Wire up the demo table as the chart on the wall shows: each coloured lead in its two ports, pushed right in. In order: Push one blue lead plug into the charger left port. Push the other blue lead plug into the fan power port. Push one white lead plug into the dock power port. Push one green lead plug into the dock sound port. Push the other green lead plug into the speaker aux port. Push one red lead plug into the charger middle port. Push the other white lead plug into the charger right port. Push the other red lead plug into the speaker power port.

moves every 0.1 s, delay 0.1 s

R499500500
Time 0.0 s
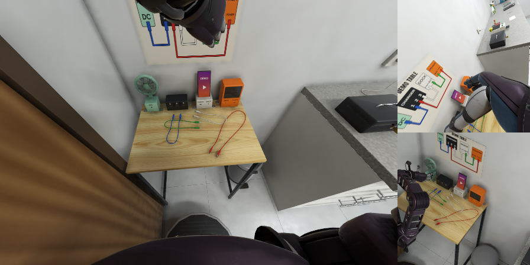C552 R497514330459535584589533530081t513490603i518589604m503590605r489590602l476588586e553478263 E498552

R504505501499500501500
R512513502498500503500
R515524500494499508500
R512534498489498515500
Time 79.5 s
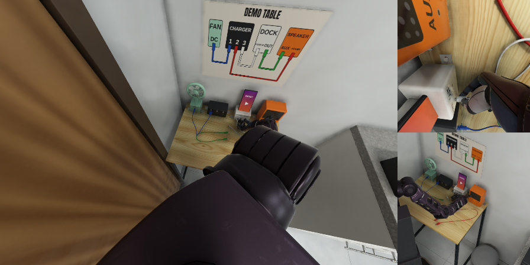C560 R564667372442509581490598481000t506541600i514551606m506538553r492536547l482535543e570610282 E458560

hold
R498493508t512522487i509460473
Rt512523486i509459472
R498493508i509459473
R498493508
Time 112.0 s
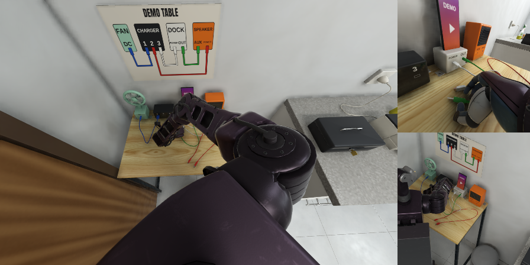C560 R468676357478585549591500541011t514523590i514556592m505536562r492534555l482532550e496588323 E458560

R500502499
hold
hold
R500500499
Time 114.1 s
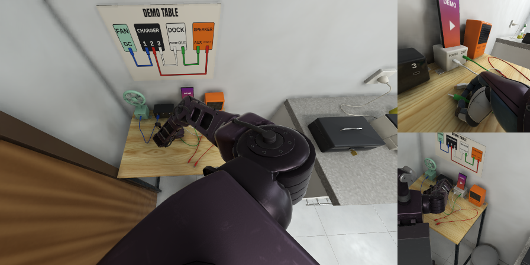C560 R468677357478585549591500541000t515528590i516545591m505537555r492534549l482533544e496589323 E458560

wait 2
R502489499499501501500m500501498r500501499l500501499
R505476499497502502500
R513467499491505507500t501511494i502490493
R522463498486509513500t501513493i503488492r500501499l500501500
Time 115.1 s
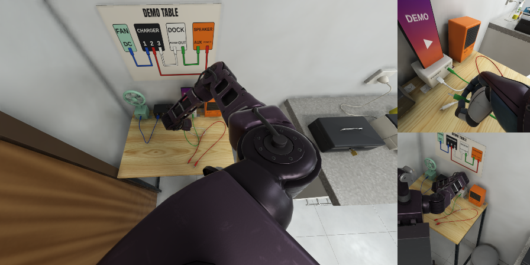C560 R482657356461586532592535518000t515529590i516545591m505538552r492535547l482535543e530567340 E458560

R546497503493515525500
R548505506497515526500
R549514512502513527500
R549522517505510525500
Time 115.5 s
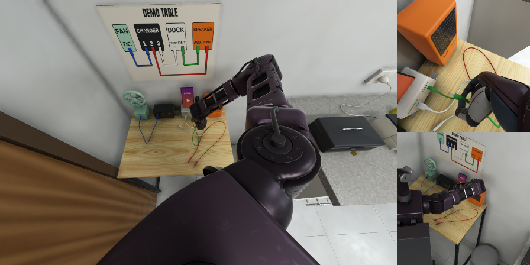C560 R501657358438569537573568495000t515529590i516545591m505538552r491536547l482535543e558565334 E458560

R540525520506506519500
R528524521505502513500
R516520520
R507513517501500502500
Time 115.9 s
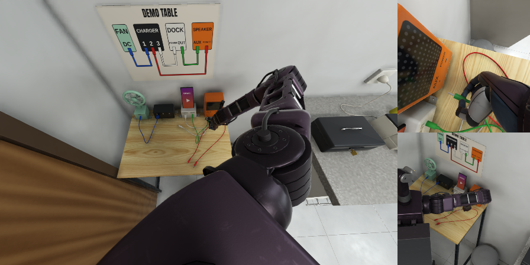C560 R515666367427550546554584496000t514529590i516545591m505538552r491536547l482535543e565569330 E458560

R502506510e497508499
R501502503t503518488i504483487r500500499
Rt503514492i503487491r500501499l500500499
R500500499t502509495i502491494m500501499
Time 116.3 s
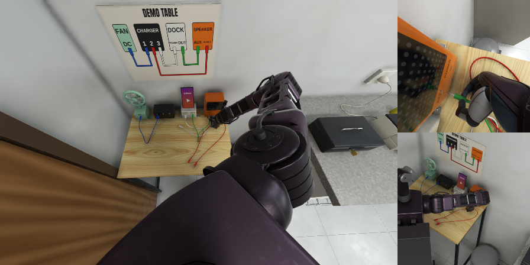C560 R517669371426548547553585496000t514529590i516545591m505538552r491536547l482535543e564572329 E458560

hold
hold
R499500499m500500501
R499501499
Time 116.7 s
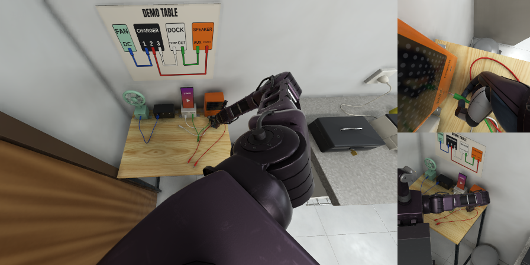C560 R517669372426548547553585496001t515529590i516545591m505539552r491537546l481535542e564572329 E458560

hold
hold
hold
R500499501500496498500
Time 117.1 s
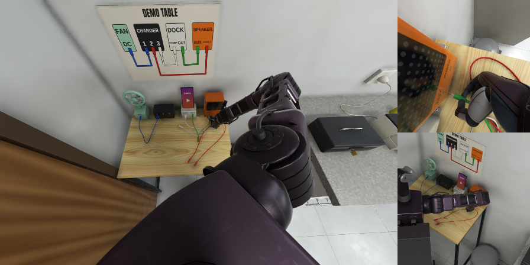C560 R517670372426548547553585496000t515529590i516545591m505538553r491537546l481535542e563572329 E458560

R500498503499493496500e494495505
R499498504499494496500
R499499503500496497500
R499499501
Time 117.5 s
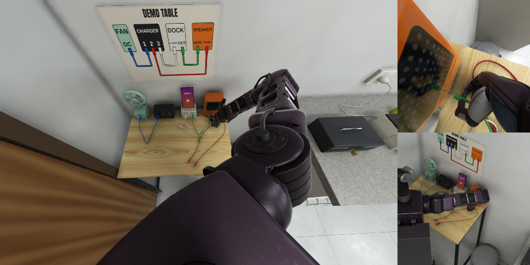C560 R517670373425552540557582500001t515529590i516545591m505538553r491537546l481535542e561571331 E458560

R499499499500499499500
hold
hold
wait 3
R500498499
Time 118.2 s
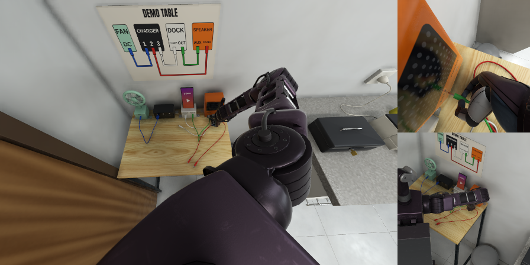C560 R517669373425553539558582501001t515529590i516545591m505538553r491537546l481535542e561570331 E458560

hold
hold
R499500499
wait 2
R498501500
R498502501
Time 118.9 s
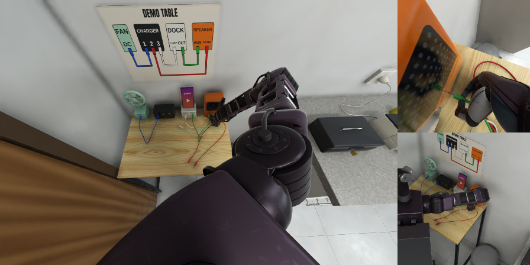C560 R517669373425553539558582501001t515529590i516545591m505538553r491537546l481535542e561570331 E458560

R499501502
hold
R499499502
hold
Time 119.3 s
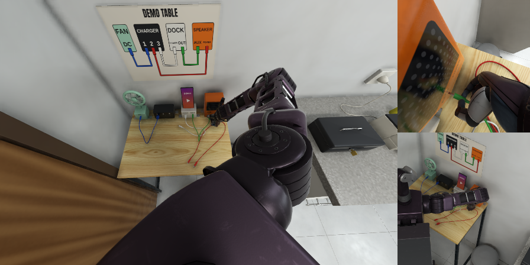C560 R517670374425553539558582501001t515529590i516545591m505538553r491537546l481535542e560571332 E458560

hold
Rt501511494i503489493r500499500l500500501
Ri502490494
Rt501513493i503488492
R500500501t501516491i503485490
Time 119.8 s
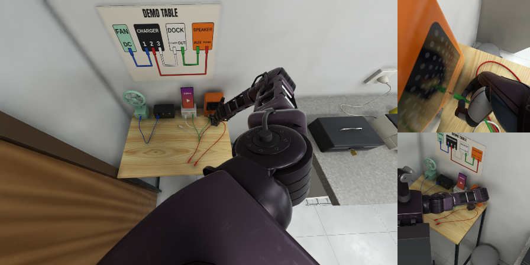C560 R516670374425553539558582501001t515529590i516545591m505538553r491536547l481535543e559571332 E458560

R500500504t502518490i504484488l501500500
R499499505t503519488i505482486
R497498507t504520487i505481485e497501501
R497498507
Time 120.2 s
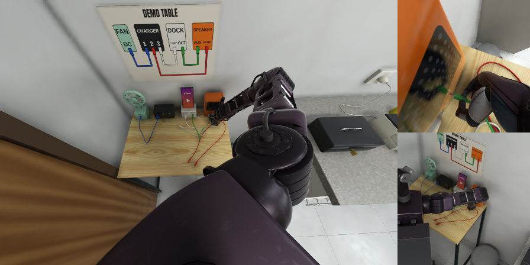C560 R517670376425553539558581501000t514529590i516545591m505538553r491536547l482535543e559571333 E458560

R497498507
R496498507
R496498508
R497498508
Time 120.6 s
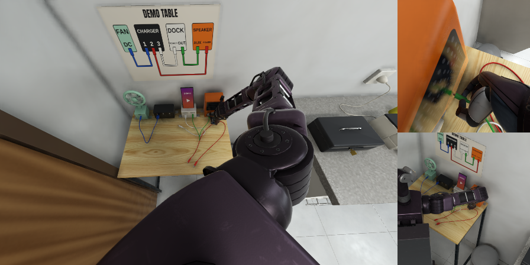C560 R516669378425553539558581500000t514530589i516546591m505538553r491536547l482535543e557571334 E458560

hold
hold
hold
R499500502t503514492i504484489
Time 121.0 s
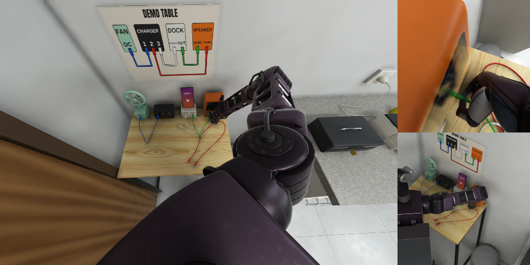C560 R516669378425553539558581500000t514530589i516546592m505538553r491536547l482535543e557570334 E458560

R500501500t501505498i501494497
R500500500t500499500i500501500
R500499500t500497500i500503500
R501497499t500495500i499505500
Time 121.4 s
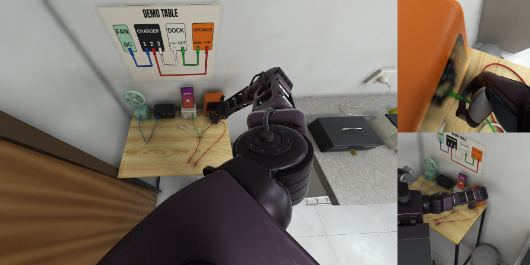C560 R517669378425553540558582501002t514528590i515547592m505538553r491536547l482535543e558571333 E458560

R502496497t500490501i498512499m500499504r500499504l500498502
R505494495t500494501i498510500m500500505r500499503l500499502
R507492493i499506500m500500505r500498506l501498505
R505486488t501501500i500501500m500500505r500500503l500499503
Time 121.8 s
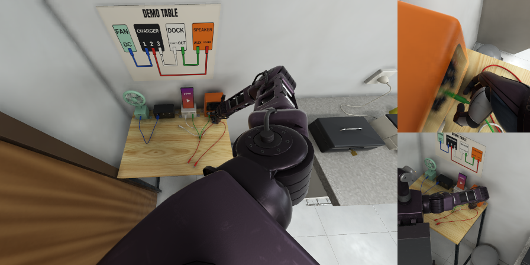C560 R518668377425553539558581501014t514521590i514557591m505538556r491535549l482534544e560569332 E458560

R502481483500499501500r500500503l501498503
R499479475500492500500m500499503r500500502l501499502
R497479470501487499500m500499502l501500501
R497486478501490499500r500500502l500500501
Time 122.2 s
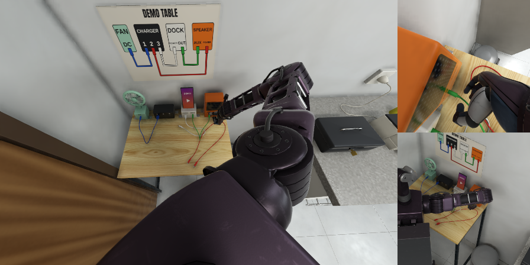C560 R519661370423553536558581503014t514521591i514558592m505537561r491534553l482532548e568564329 E458560

R498495492500496500500
Rr500500501l500500501
hold
Rl500501501
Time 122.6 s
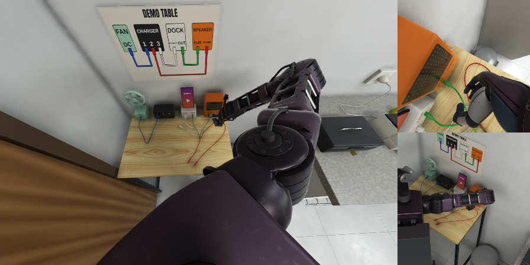C560 R519657365421553529558581509013t515522590i514558592m505537562r492534555l482532549e571561328 E458560

hold
Rt500499501i500501502
Rt500494507i499507508
Rt500483513i498519513
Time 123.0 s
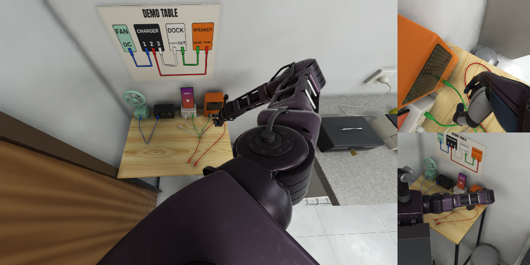C560 R519657365421553529558581509013t515522591i514558592m505537562r492534555l482533550e571561328 E458560

Rt500475512i498525510
Rt500474506i500520504
Rt498483500i501512499
hold
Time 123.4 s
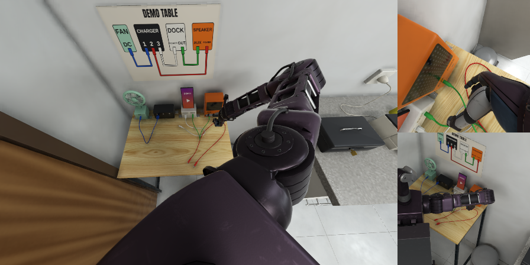C560 R519657365421553529558581509050t515497605i512584605m505537562r492534555l482533550e571561328 E458560

R499500499
hold
hold
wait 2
R497495486501487499500t500514502i500485502
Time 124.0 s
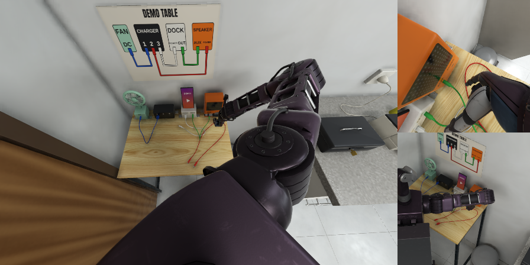C560 R519658365421553529558581509061t513489603i513589604m505537562r492534555l482533550e571561328 E458560

R494490474503475498500t500517502i500482502
R493489470504470498500t500515501i500485501
R492492471504469499500t500510500i500489500
R491494473505469501500t500510500i500489500
